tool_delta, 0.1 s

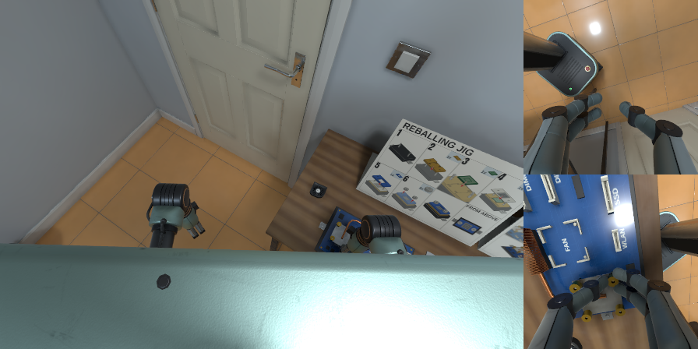R 287 824 138, 0 100 0, -66 0 -75, 6, tips 0 -12 145, 12 11 146, -12 11 146. L -225 790 200, -3 100 -3, -62 1 78, 24, tips 0 21 145, 12 -20 147, -12 -20 146. Base. Camera 872, 0 90 44, 100 0 0

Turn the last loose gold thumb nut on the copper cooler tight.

R501500500500500558494t500508497i500495498m500496498 L500500500500500500501t500500500i500500500m500500500
